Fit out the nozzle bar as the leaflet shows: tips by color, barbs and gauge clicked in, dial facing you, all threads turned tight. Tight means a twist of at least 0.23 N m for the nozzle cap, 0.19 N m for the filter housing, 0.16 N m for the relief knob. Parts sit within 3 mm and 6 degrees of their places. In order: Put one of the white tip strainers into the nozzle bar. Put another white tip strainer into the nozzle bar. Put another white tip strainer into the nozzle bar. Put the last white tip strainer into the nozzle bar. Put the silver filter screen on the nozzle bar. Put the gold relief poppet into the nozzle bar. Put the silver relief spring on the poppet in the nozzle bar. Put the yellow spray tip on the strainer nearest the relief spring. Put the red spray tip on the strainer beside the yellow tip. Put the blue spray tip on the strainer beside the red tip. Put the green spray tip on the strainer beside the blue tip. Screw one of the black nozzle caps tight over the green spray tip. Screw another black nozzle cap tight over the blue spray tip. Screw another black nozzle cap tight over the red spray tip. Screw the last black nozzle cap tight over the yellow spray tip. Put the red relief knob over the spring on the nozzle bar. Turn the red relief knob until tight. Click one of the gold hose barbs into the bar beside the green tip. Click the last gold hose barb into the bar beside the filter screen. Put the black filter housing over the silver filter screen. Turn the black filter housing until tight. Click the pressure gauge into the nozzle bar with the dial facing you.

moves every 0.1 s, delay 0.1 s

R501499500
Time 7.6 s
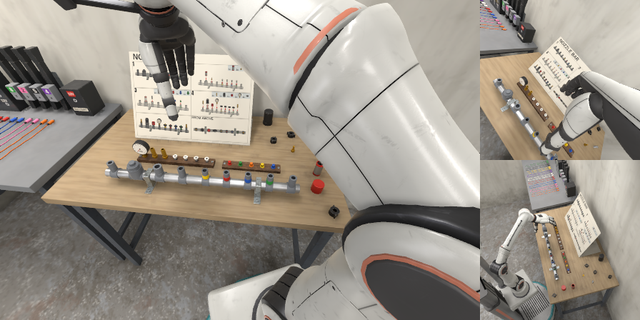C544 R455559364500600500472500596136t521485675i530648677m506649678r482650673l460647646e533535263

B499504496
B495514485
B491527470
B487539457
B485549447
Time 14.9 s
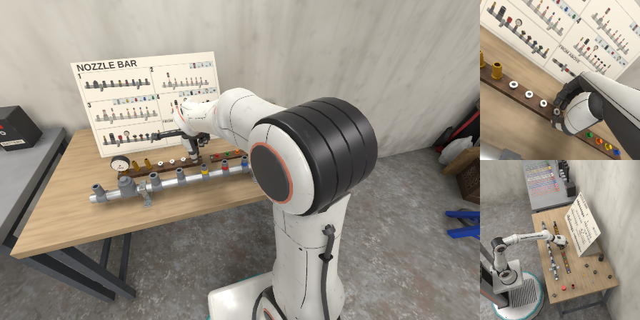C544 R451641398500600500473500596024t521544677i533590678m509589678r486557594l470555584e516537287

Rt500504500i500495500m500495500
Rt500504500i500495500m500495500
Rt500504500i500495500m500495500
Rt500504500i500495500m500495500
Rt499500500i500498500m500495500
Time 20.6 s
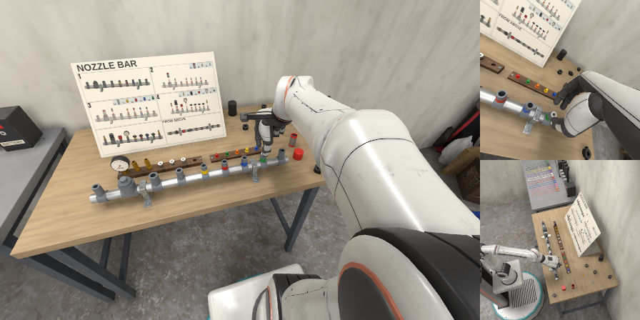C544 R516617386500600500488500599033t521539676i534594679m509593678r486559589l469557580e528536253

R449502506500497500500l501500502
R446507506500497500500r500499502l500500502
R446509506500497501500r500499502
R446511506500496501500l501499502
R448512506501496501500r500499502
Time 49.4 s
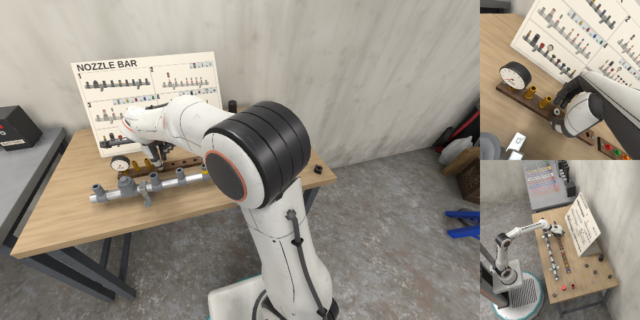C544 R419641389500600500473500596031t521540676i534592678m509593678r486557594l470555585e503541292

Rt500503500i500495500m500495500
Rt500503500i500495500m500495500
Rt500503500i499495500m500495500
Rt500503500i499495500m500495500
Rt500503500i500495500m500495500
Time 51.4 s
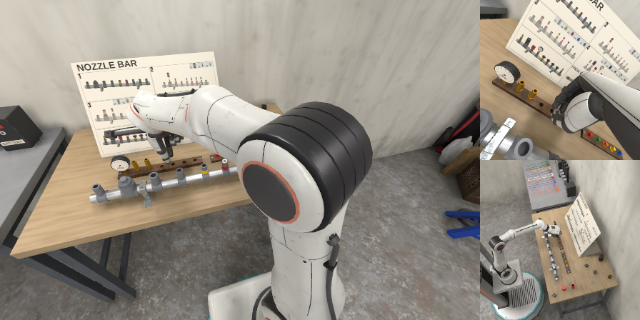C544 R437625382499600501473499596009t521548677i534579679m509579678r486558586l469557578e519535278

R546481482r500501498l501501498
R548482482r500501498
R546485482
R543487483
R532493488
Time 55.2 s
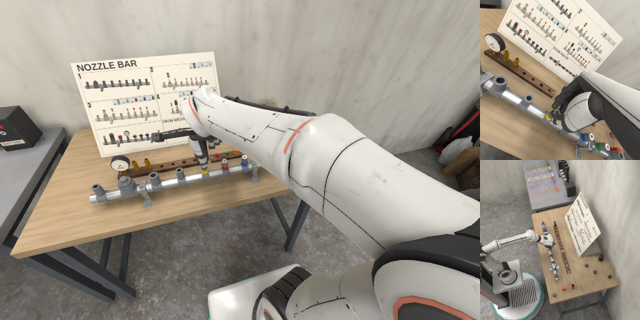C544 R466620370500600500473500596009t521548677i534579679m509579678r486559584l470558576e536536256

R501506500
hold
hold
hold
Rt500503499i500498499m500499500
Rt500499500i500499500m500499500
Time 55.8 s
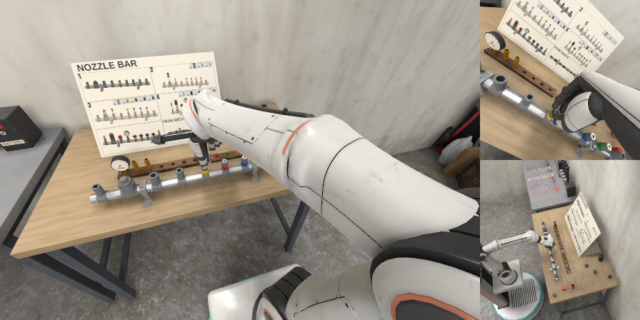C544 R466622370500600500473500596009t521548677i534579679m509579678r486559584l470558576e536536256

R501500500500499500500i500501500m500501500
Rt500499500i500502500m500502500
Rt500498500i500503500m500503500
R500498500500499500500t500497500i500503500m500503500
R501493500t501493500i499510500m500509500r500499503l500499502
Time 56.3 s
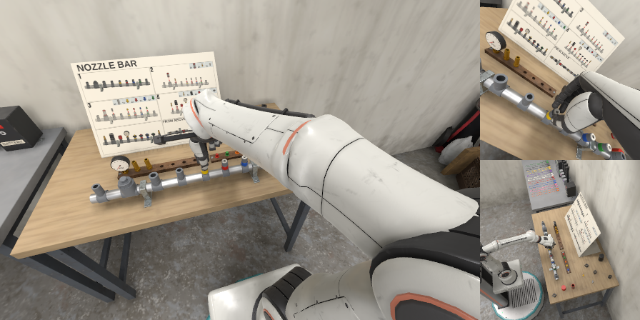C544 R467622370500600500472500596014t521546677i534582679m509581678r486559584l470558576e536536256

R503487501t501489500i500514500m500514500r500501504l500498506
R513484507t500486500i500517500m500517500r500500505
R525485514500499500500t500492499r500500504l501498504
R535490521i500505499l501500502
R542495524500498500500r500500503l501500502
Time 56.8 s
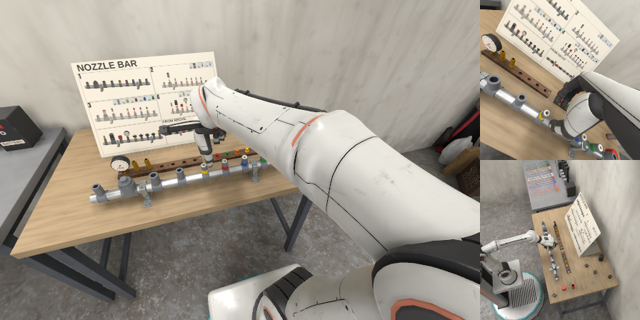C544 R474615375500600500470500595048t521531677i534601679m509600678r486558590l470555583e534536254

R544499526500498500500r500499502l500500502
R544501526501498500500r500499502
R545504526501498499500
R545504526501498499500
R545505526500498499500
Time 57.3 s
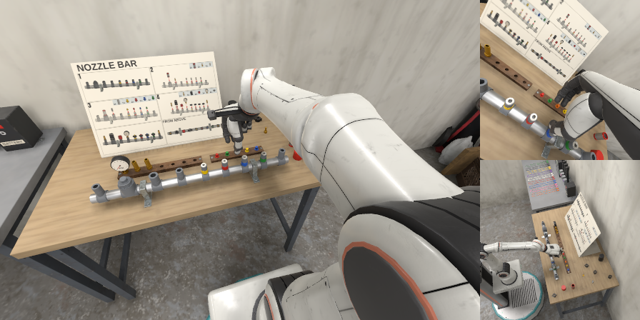C544 R497616389499600500466500594048t521531676i534601678m509601678r486558593l469555585e528535261

R544506525500498499500
R544507525
R544507525501498499500
R543508525
R543508525501498499500
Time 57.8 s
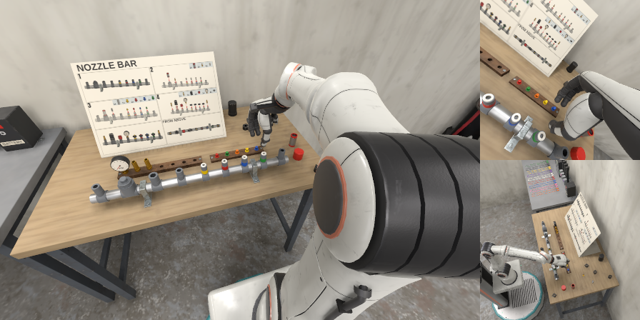C544 R523620405499600500462500592048t521531676i534601678m509601678r486558593l469555585e529535277

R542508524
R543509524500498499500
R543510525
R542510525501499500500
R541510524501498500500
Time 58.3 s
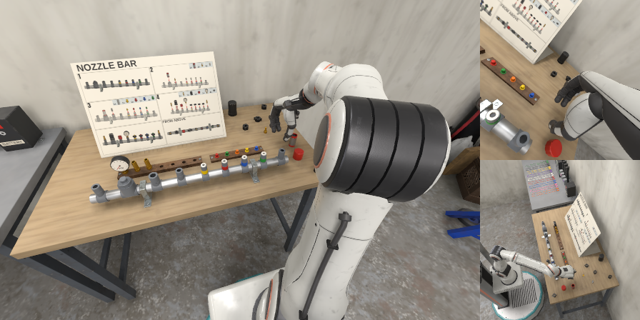C544 R547625419499600499458500591048t521531676i534601678m509601678r486558593l469555585e536539295

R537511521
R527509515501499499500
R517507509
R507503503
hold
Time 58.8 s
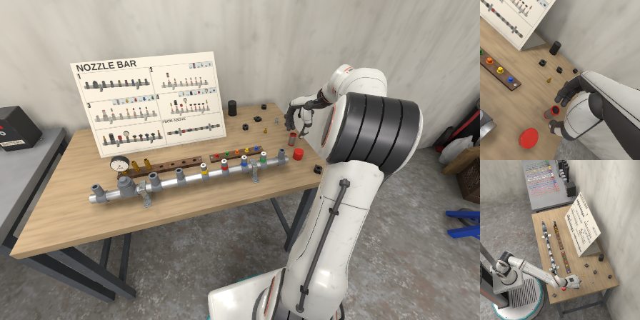C544 R560630427499600500456500590048t521531676i534601678m509601678r486558593l469555585e543544306

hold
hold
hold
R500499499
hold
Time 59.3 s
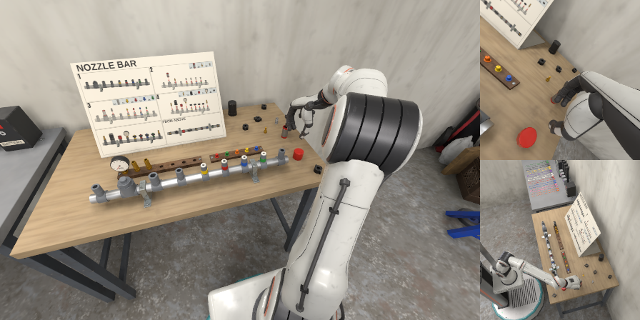C544 R560630427500600500456500590048t521531676i534601678m509601678r486558593l469555585e542544305

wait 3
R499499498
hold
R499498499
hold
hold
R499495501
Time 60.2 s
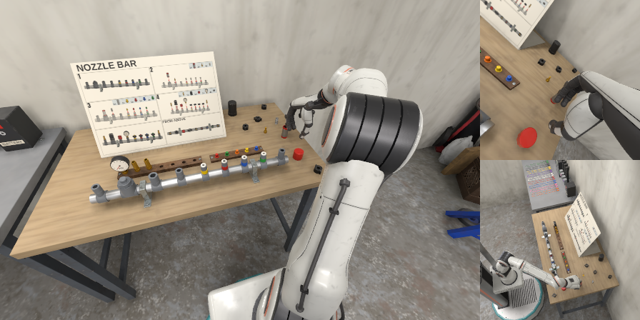C544 R559629427500600500456500590048t521531676i534601678m509601678r486558593l469555585e542544305

R497492505
R493491515
R489494525
R487499529
R487503529
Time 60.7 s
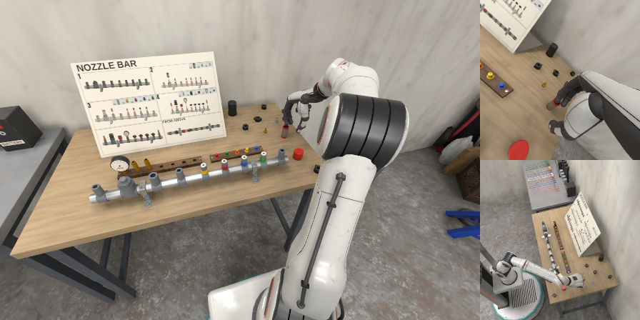C544 R555627436500600499456501590048t521531676i534601678m509601678r486558593l469555585e543548312

R491505520
R495505510
R498503503
hold
hold
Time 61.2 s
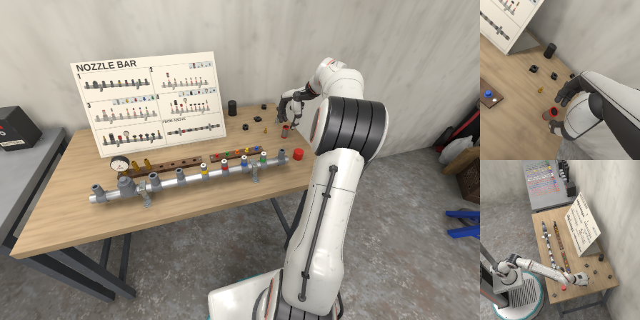C544 R553629443500600500456500590048t521531676i534601678m509601678r486558593l469555585e543551317

hold
hold
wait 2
R498502502
R496507504
R497513503
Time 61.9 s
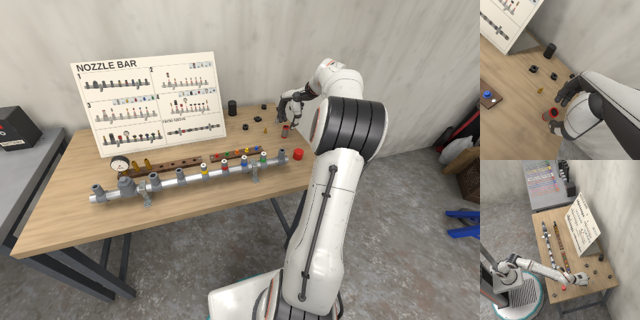C544 R552631444500600500456500590048t521531676i534601678m509601678r486558593l469555585e543552318

R499515500
R500514499
R500511499
R500506499
hold
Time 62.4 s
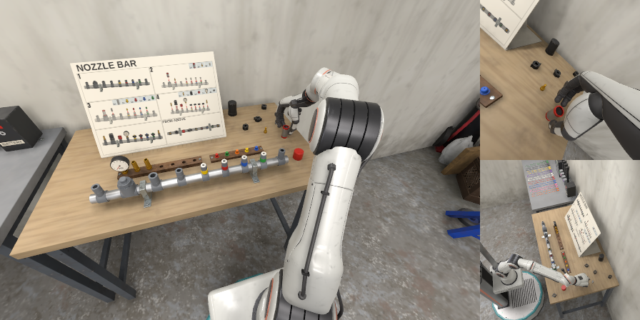C544 R552638444500600500456500590048t521531676i534601678m509601678r486558593l469555585e543553320

hold
R499499499
Rt500502500i500498500m500497500
Rt500504500i500496500m500495500
Rm500495500
Rt500503500i500496500m500495500
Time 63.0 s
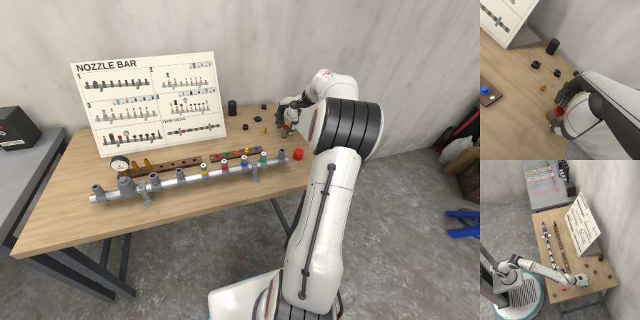C544 R551638444500600500456500590041t522535676i534597678m509597678r486558593l469555585e543553320

Rt500503500i500496500m500495500
Ri500496500m500495500
R500499499t500503500i500496500m500495500
Rt500503500i500496500m500495500
Rt500503500i500496500m500495500
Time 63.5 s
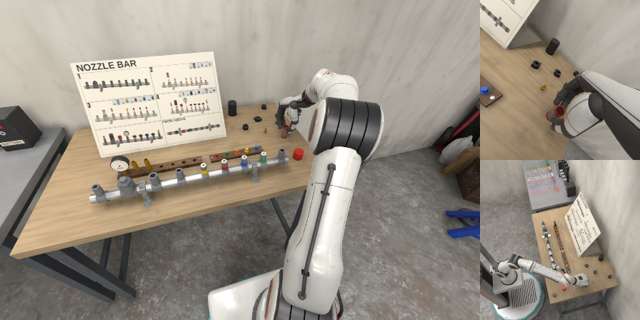C544 R551638444500600500456500590030t522539676i534591678m509589678r486558593l469555585e543553320

Rt500503500i500496500m500495500
Rt500504500i500496500m500495500
Rt499499500i500496500m500500499
Ri500496500m500501499
Ri500496500
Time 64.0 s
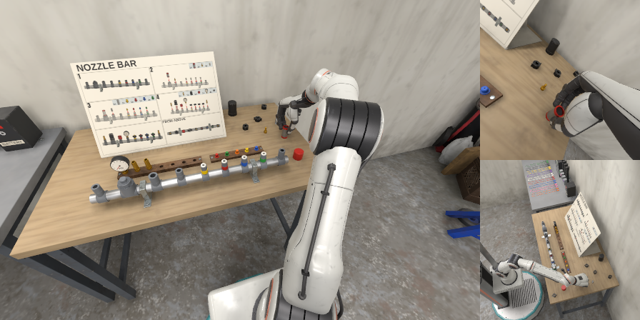C544 R551638444500600500456500590026t521539677i534585678m509586678r486558593l469555585e543553320

Ri500495500
Rt501505500i499500500m500499500l501500499
Rt501508499i499500499m500498499r500500496l501501497
Rt501506499i500501499l501501496
R500498499t500505499i500498499r500500496l501500496
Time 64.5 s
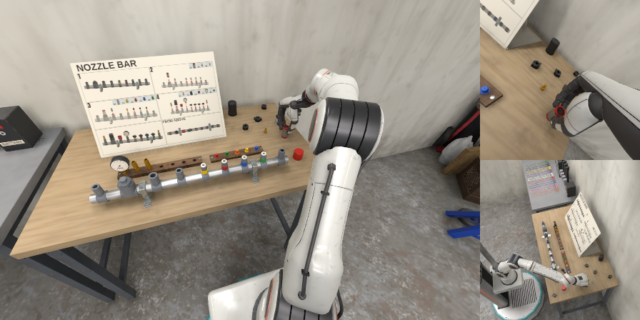C544 R551638444500600500456500590023t522541676i533584678m509586678r486558590l470556582e543553320

R498494497t500505499m499497499r500500496l500501496
R493488495m499496499r500500496
R480485488t500506499i499497500r499501496l501501497
R468484480500501500500m500496499r499501496l501501497
R461484475500502500500t500507498i499497499r500501496l500501497
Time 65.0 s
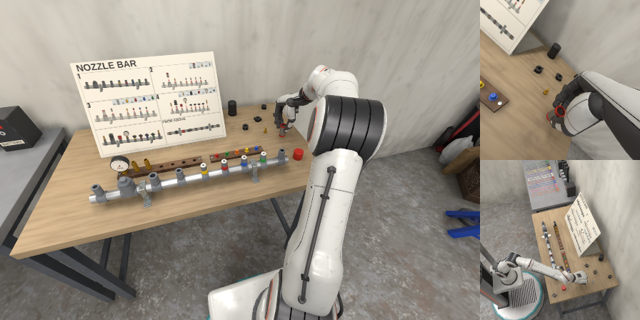C544 R544633439500600500457500590022t522542677i533584678m508586678r486558584l470557576e539548313

R457484473t500508498i500496498m500495498r500501497l500501497
R455486472500501500500t500509498r500501497
R455487471499501500500m500494498r499502498l500501498
R457488472499501500500
R457488473499501501500r499502499
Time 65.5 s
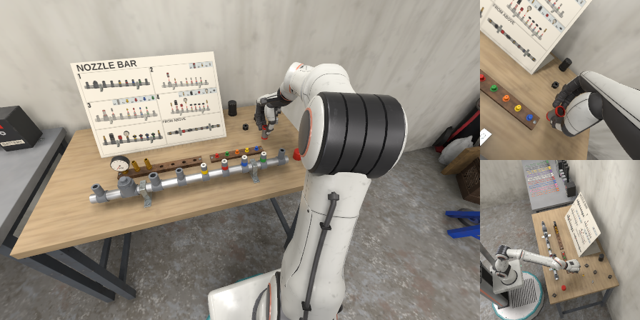C544 R520626424500600501460500592021t522542676i534583677m509585678r486560580l469559573e530539296

R456488473499501501500
R456488473500501500500
R456488472500502500500
R456488472
R457489473499501501500
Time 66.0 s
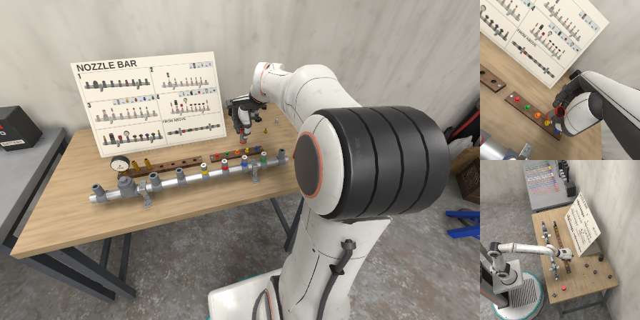C544 R494619408501600501463499593021t522542676i534583677m509585678r485561580l469559572e526535280

R456490472499501501500
R455490471
R456490472499501500500
R456490473499502501500
R456491473
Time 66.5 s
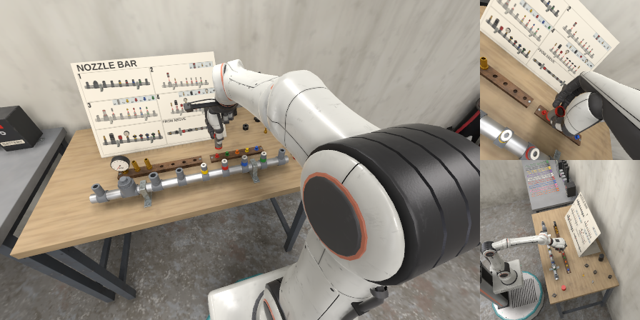C544 R472615394500600500466500594021t522542676i534583677m509585678r485561580l469559572e527535271

R456491472500501501500
R456491472
R455491472499501501500t499509498
R455492472499501501500
R456493472499501500500
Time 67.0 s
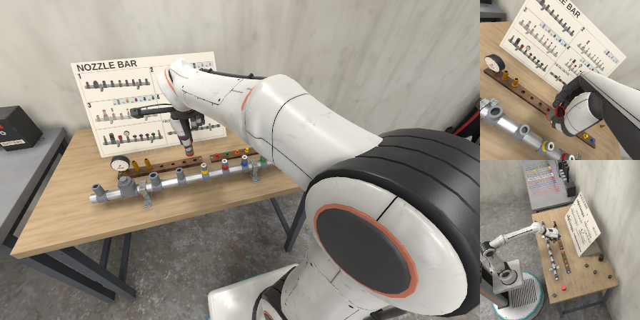C544 R447610379500600501468499595021t521542676i534583677m509586678r485561580l469559572e527535269

R455492471499501500500
R456493472499501501500
R456494472499501501500
R456495472499501501500
R455496472499501501500
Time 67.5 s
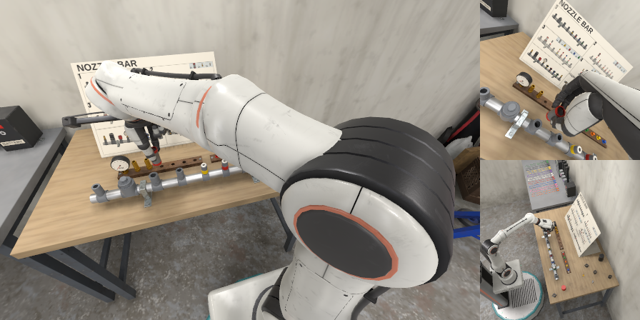C544 R423607364500600500471500596021t521542676i534583677m509586678r485561580l469559572e521535274

R457498473500501501500
R460501474500501501500
R472505481499501500500
R484506489
R494504495
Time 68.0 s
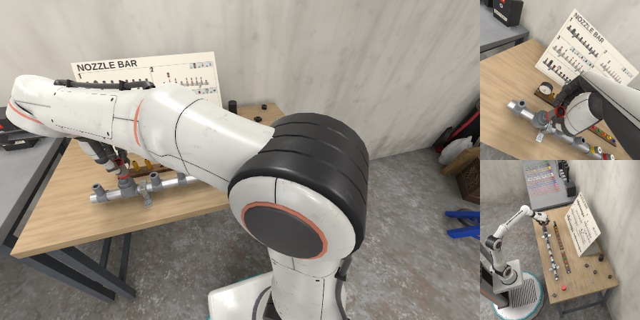C544 R405608353501600500473500596021t521542676i534583677m509586678r485561580l469559572e511537277

hold
Rt499506499i499499500m500495498
R501499500500500501500
R501499500
Rt500507498
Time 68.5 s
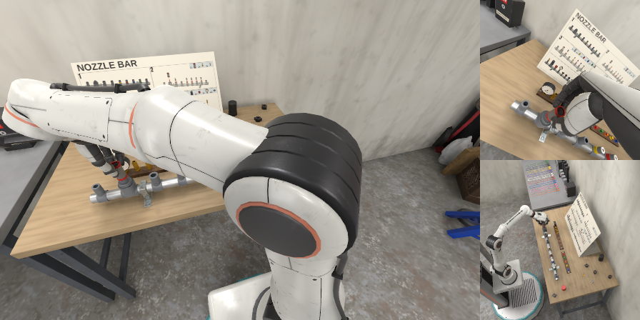C544 R404609352500600500473500596022t521541677i533583678m509586678r485561580l469559572e511537277

hold
hold
R502499501
R503499501
hold
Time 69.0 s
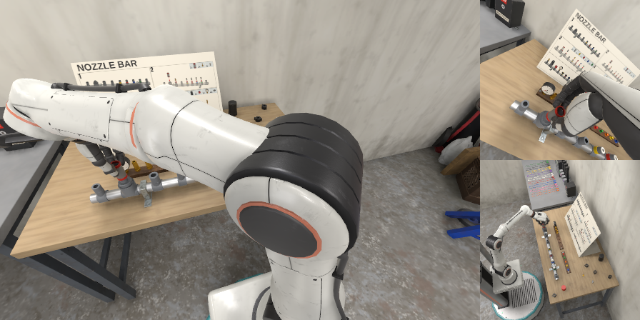C544 R405609353500600500473500596022t521541676i533583678m509586678r485561580l469559572e511537277

hold
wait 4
R500504500
R499508500
R499510499
R500509499
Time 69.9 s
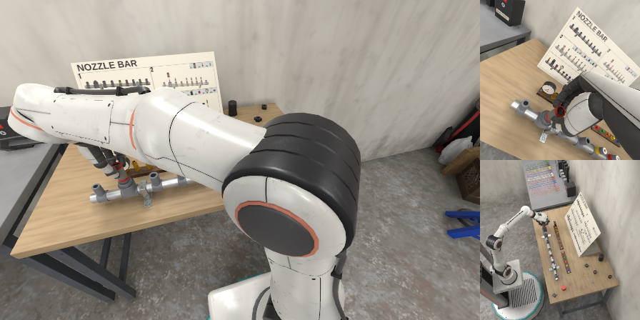C544 R404612353500600500473500596022t521541676i533583678m509586678r485561580l469559572e510537277

R501506500
hold
hold
Rt500508499m500495498
Rt500507499m500496498
Rt500502500i500499500m500499500
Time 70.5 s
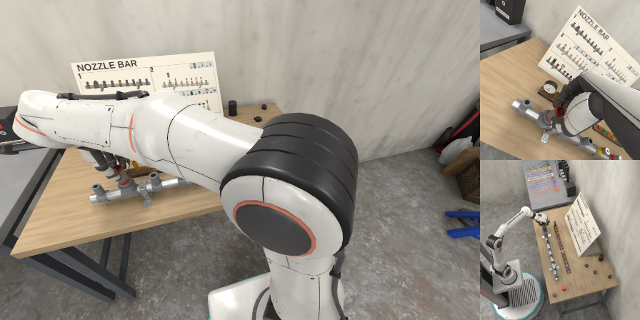C544 R404613353500600500473500596022t521541677i533583678m509585678r485561580l469559572e510537277

Rt500499500i500501500m500501500
R501500500500501500500t500499500i500502500m500501500
Rt500498500i500502500m500502500
Rt500498499i500503500m500503500
R502497500t500495499i500507500m500507500r500499502l500499502
R502492500t500490500i500514500m500513500r500500505l500500504
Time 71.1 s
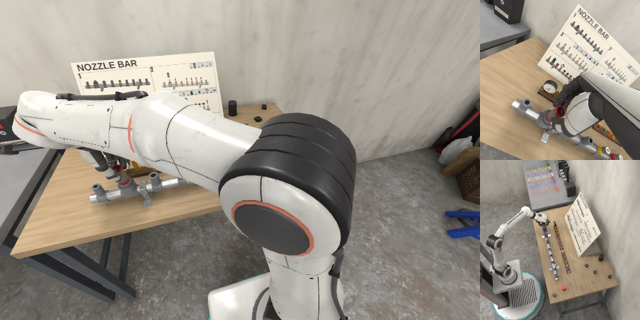C544 R404613353500600500474500596031t521537676i533588678m509590678r485561580l469559573e510537277

R501485500t501493500i500513500r500498505l500499505
R501478500t501498500r500497509l502497508
R504476501
R513483508r500499507
R523491517r500500503l500500503
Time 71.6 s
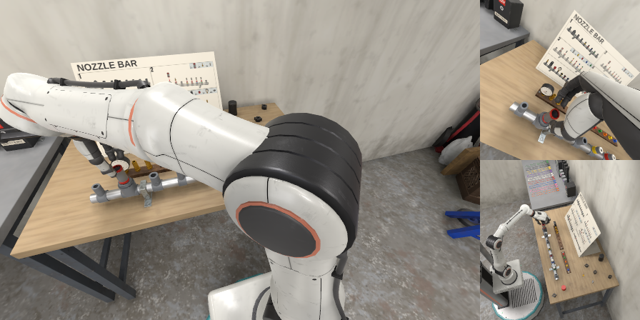C544 R405604353500600500473500596048t521532676i533601678m509601678r486557591l470556582e512536277

R532500524r500500502l500500502
R538505528
R540509529
R538510528
R538512527
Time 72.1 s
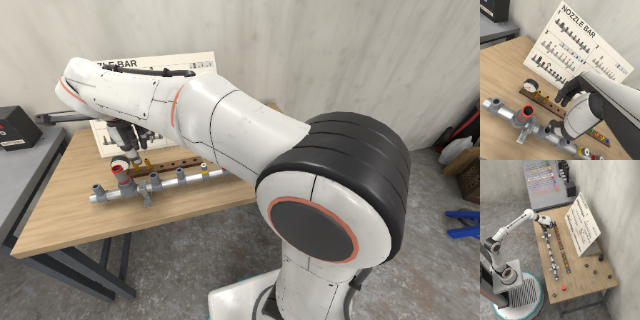C544 R423606367500600500473500596048t522532676i533601678m509601678r486557593l469556584e520535275

R534513524
R525512518501499500500
R514509510
R507505504
hold
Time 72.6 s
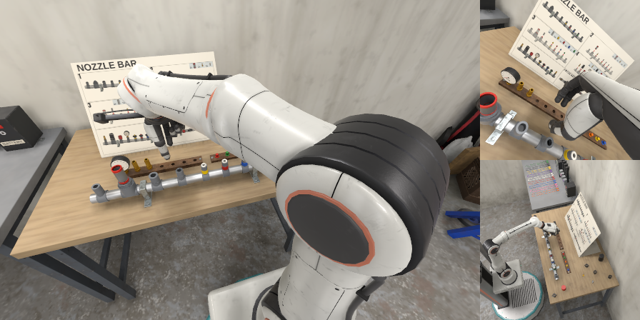C544 R436613377499600500472500596048t522532676i533601678m509601678r486557593l469556584e522535274

hold
hold
hold
Rt499495501i499507502m499495497
Rt499481503i496523504m498476481
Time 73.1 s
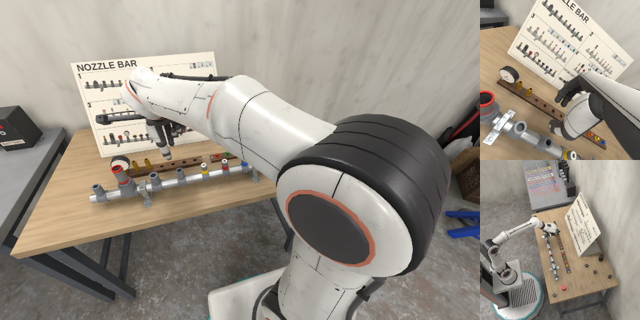C544 R436613377500600500472500596052t521529677i533606679m508597675r486557593l469556584e522535274

Rt500465501i492533501m499464456
Rt501461498i491535496m501469444
Rt501472496i493524495m502488458
Ri496512497m501498475
Rt500496499m500500489
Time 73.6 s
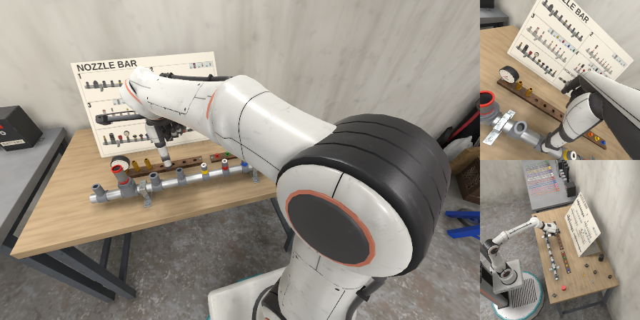C544 R436613377500600500472500596099t522485675i522648676m509562611r486557593l469556584e522535274

Rm500500494
R502499500t500508502i500498501
R507497504t500512502i500492502
R514496510t500512501i500489502
R526498519t500511500i500489501
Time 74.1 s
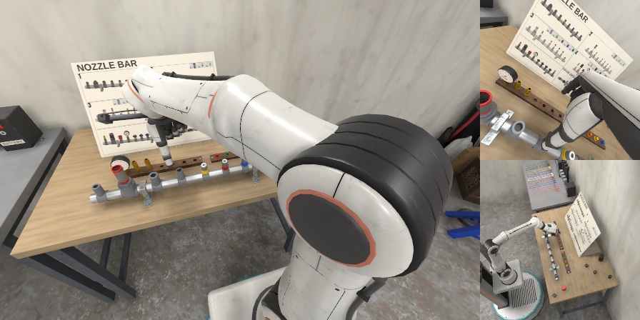C544 R439612380500600500472500596084t522496677i522640678m509562606r486557593l469556584e523535274

R536502527t500509500i500489500
R542505531t499510499i499490499
R544506532t499510500i499490500
R544507532t500510500i500489500
R543508532t500511500i500488500
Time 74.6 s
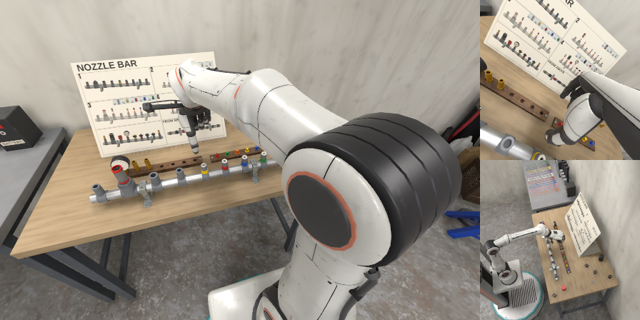C544 R460615396499600500472500596059t521512677i521622678m509562606r486557593l469556584e523535277

R543508531t500509500i500490500
R542508531501501499500t500509500i500489500
R542508531t500509500i500488500
R543509531t500509500i500489500
R542510530t500509500i500494500
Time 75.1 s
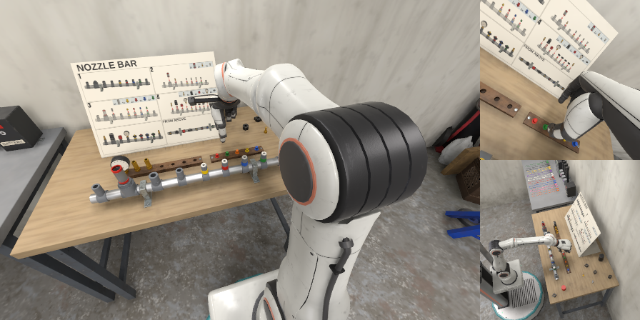C544 R485621415500600499472500596033t521528677i521602678m509562605r486557593l469556584e523536286

R542510531t501504499i501493499
R542510532t502521495i503476494m500500496r500500497l501500497
R543510531t500501500i500498500m500501500r500500501l501500500
R541511530t500511498i500492498m500500499r500500499l501500499
R542511530t499491502i498513502m500500502r500500502l500500502
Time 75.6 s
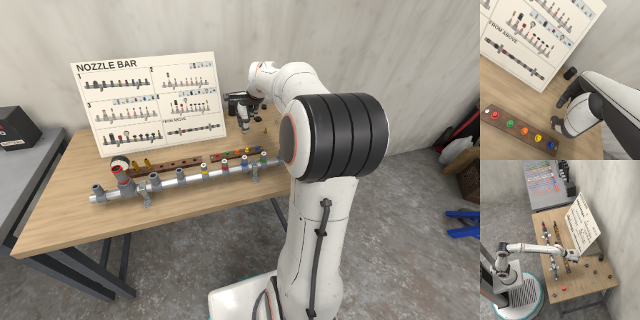C544 R507627433500600499472500596013t522541675i523589676m509562604r486557593l470555583e526541300

R542512531i499509501
R541511530
R540512530m500500501
R536512527
R527511520
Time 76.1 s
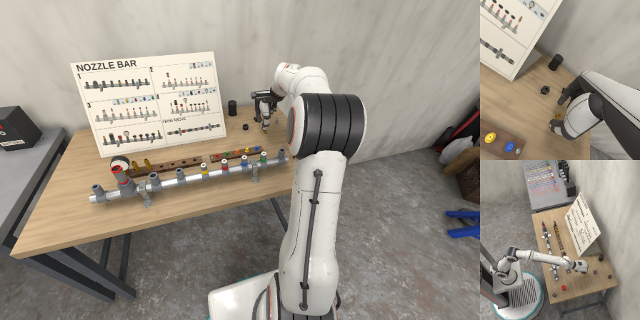C544 R527633448500600499472501596027t521533676i522600678m509562605r486557594l469555585e532550317

R517508512
R507503504
hold
hold
hold
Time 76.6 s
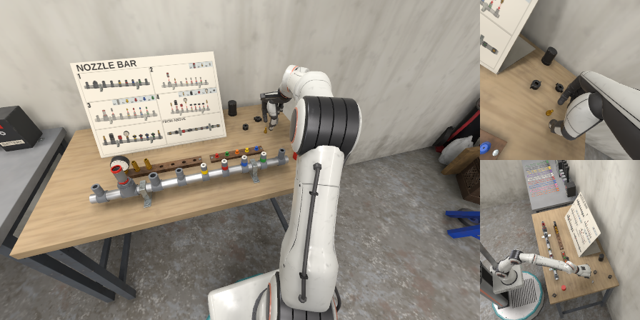C544 R531636451500600500473500596027t521533676i522600678m509562606r486557594l469555585e534552320

hold
hold
R498499499
hold
hold
hold
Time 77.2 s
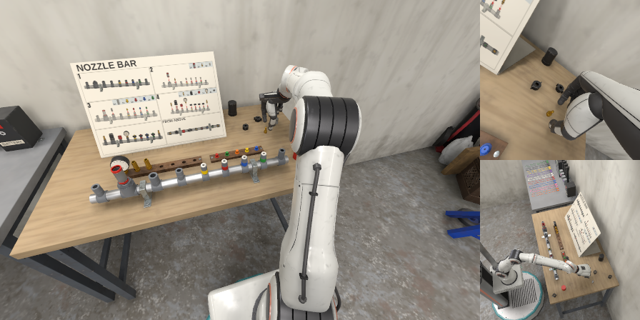C544 R531636451500600500473500596027t521533676i522600678m509562606r486557594l469555585e534552320

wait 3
R498500501
R495503503
R496508502
R498512500
R500512499
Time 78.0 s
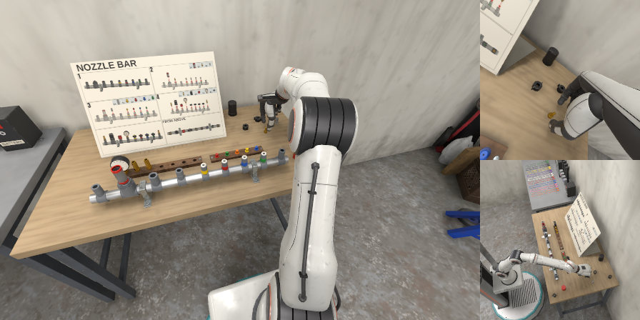C544 R529640452500600500473500596027t521533676i522600678m509562606r486557594l469555585e533553322

R500509500
R500504499
hold
hold
Rt500503500i500499500
Rt500505500i500497500
